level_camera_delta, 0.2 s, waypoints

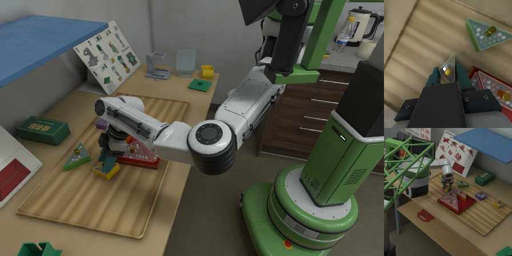R -275 608 542, -43 87 -23, -46 0 89, 42. Base. Camera 667, 2 63 78, 100 -4 0

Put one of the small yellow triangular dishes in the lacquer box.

R499503500500500500460 B500500500
